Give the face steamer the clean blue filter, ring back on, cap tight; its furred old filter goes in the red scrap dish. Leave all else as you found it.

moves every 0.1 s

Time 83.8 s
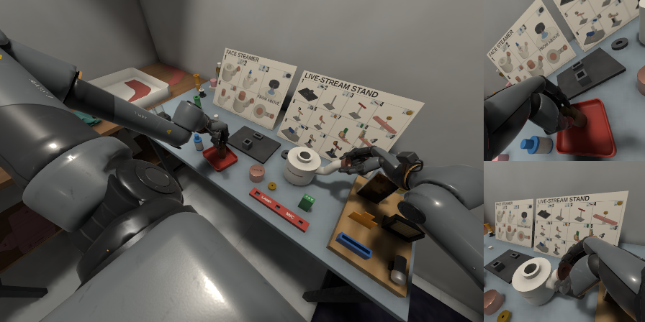C549 R581597331441573534549500587026t517523623i525565624m506566624r486561621e615578205 L478618372500600500453500412018t516472624i525435625m506439624r486458557e412514307 E542550

Lt500515499i501485499m500482500r500500506
Lm500487500r500501506
Lt501506500r500501505
Lm500497500
Lr500501502
hold
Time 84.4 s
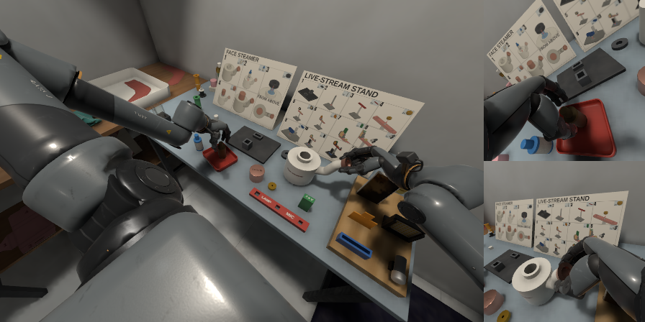C549 R581597331441573534549500587026t517523623i525565624m506566624r486561621e615578205 L478618372500600500453500412050t517486623i527420624m506420624r487459566e412514306 E542550

L500493499
L500481499
L496474501500498500500
L490472504500494500500
L480476510500489499500
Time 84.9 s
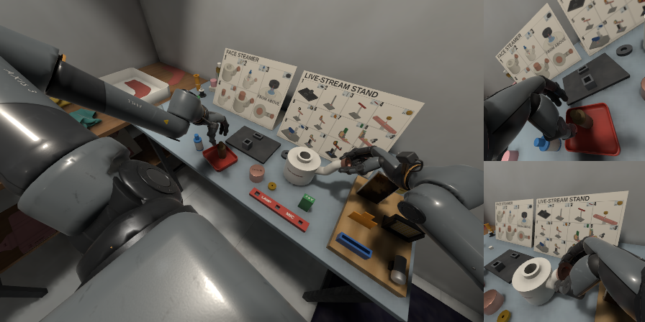C549 R581597331441573534549500587026t517523623i525565624m506566624r486561621e615578205 L477610373500600500455500411050t517486623i527420624m506420624r487460566e415506300 E542550

L466484517500485499500
L457494521500483500500
L455503522500482500500
L462510519500484500500
L475515513500488500500
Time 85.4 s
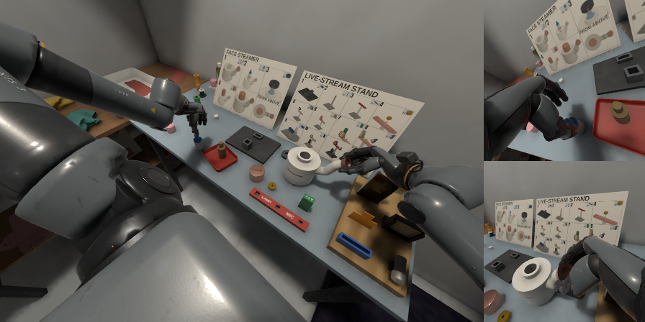C549 R581597331441573534549500587026t517523623i525565624m506566624r486561621e615578205 L455606383501600500486500401050t517486623i527420624m506420624r487460566e415504297 E542550

L487513507500492501500
L495506502
hold
hold
hold
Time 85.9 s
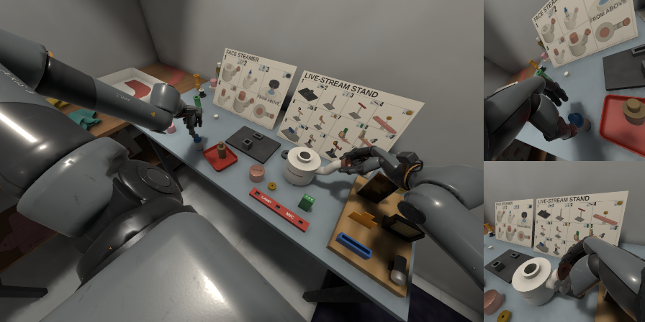C549 R580597331441573534549500587026t517523623i525565624m506566624r486561621e615578205 L452610385500600500493500400050t517486623i527420624m506420624r487460566e413506299 E542550

L498509501t500495500i499505500m500505500
L497518502i499510500m500510500
L498520501t500495500i500505500m500505500
L499517500t500496500i500504500m500505500
L500510499t500496500i500502500m500503500
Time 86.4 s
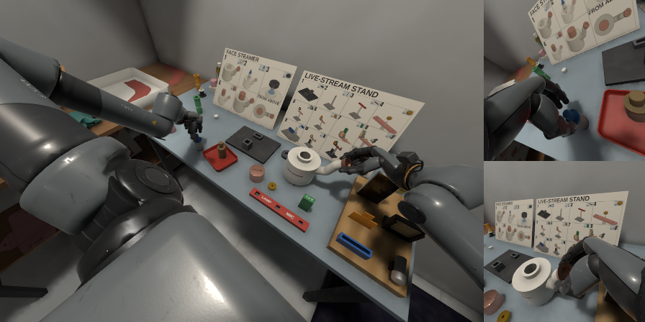C549 R581597331441573534549500587026t517523623i525565624m506566624r486561621e615578205 L451618386500600500493500400037t517481623i526427624m506427624r487460566e412512303 E542550

Lm500503500
Lt500501500i500499500m500500501
L500500500t500496499i500501500m500502499r500500499
L500500500t500498500m500503500r500500501
Lt500496500i500504500m500505500
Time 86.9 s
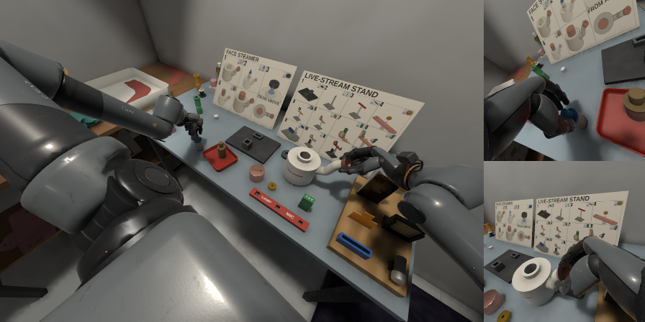C549 R581597331441573534549500587026t517523623i525565624m506566624r486561621e615578205 L451619386500600500493500400030t517477623i526430624m506432624r487460567e411512304 E542550

Lt500497500i500504500r500500501
Lt500496500i500504500m500505500
Li500504500m500505500
Lt500497501i500504501m500505500
Lt499497500i500504500m500505500
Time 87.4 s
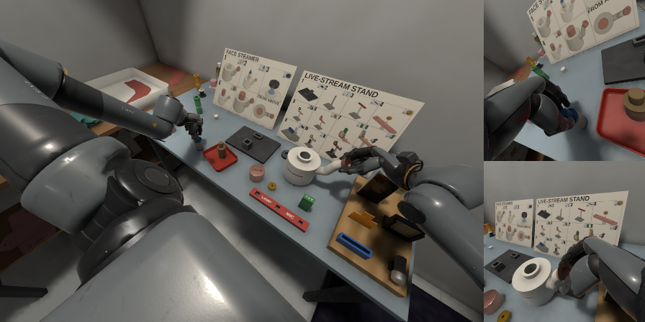C549 R581597331441573534549500587026t517523623i525565624m506566624r486561621e615578205 L451619386500600500493500400019t517473624i525436625m506439625r487460567e411512304 E542550

Lt499496500i500505500m500505500
Lt500495500i499506500m500505500
Lt500495500m500505500
Lt500501500i499505500m500501500
Lt500498499i500502499m500502499
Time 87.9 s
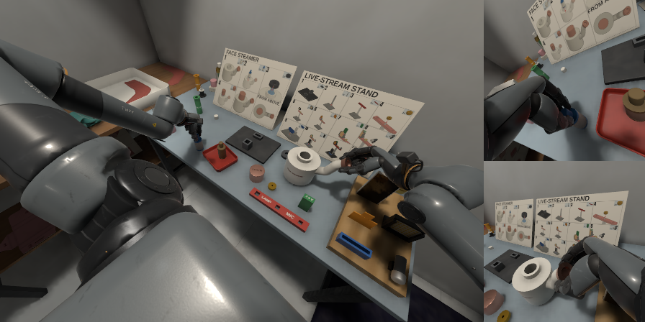C549 R581597331441573534549500587026t517523623i525565624m506566624r486561621e615578205 L451619386500600500493500400012t517470624i525441625m506443626r487460567e411512304 E542550

Lt501493498i500503499m500503498r500500499
Lt501487497i500503499m500505498r500500497
L500498500t501489498m500504498
L500488499500501499500t501491498r500500497
L501477499500502499500i500505498m500505498r500500497
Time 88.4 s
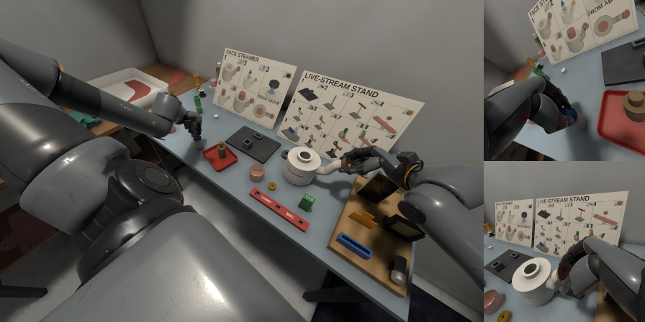C549 R581597331441573534549500587026t517523623i525565624m506566624r486561621e615578205 L451615385501600500492500400010t517469624i525441625m506443625r487460564e412511302 E542550

L505467497500503500500r500500497
L512462495500505500500
L521460492500506500500i500504499r500500497
L530462489500507500500e516477482
L537467486500507501500e502492485
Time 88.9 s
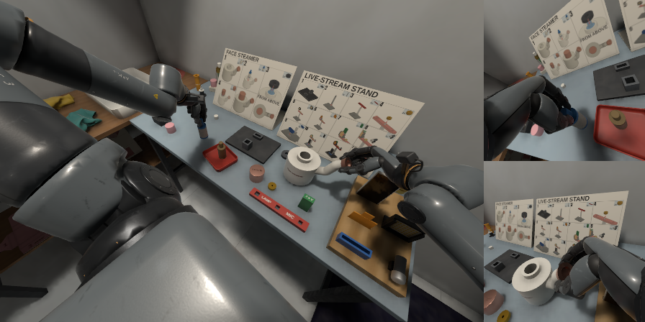C549 R580597331441573534549500587026t517523623i525565624m506566624r486561621e615578205 L462595382500600501481501402010t517469624i525442625m506443625r487460560e419498293 E542550

L540472485500507500500r500499498e489506490
L542477484499507500500e483516498
L544481483499508500500t500491497i500505498e485518506
L546484483500508500500t500490497r500499499e493512512
L547485484500507500500t501489497m500506497e509495513
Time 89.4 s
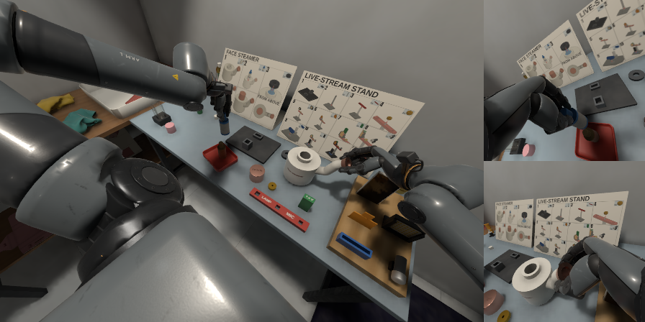C549 R581597331441573534549500587026t517523623i525565624m506566624r486561621e615578205 L484585374500600500469500405010t516469623i524442625m506443625r487459558e414504293 E542550

L547488483500507500500i500505498r500499499e522483512
L548491482500507500500r500499499e513497520
L549493482500507499500e499520533
L546494484500507499500
L538496487500506499500
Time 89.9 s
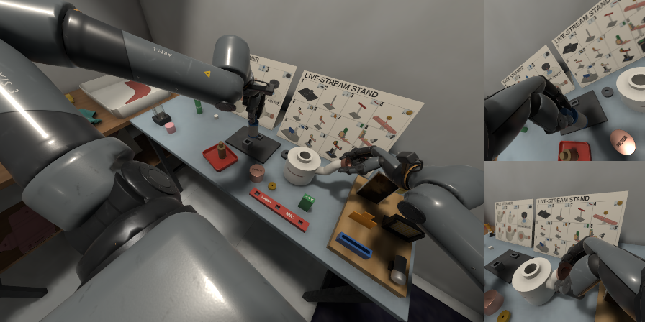C549 R581597331441573534549500587026t517523623i525565624m506566624r486561621e615578205 L512580364500600500456500410010t517469624i524442624m506443625r486457557e418508308 E542550

L531498488500505500500
L528498489500504500500
L529498490500504499500e511578548
L535500488500505499500
L544502484500507500500
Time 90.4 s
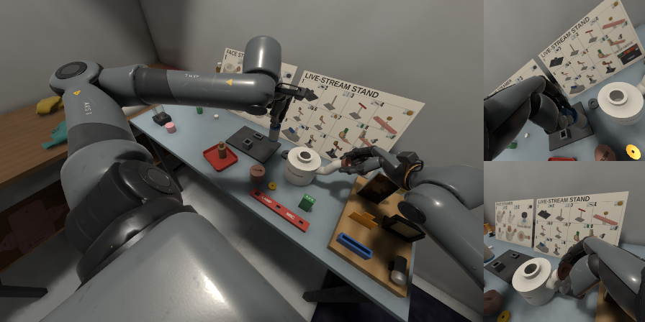C549 R581597331441573534549499587026t517523623i525565624m506566624r486561621e615578204 L530580358501600500448500415010t517469624i524442624m506443625r486457557e424542332 E542550

L549504481500508501500
L549505481500508500500
L544508483500507500500
L537510485500506500500
L527512489500505499500
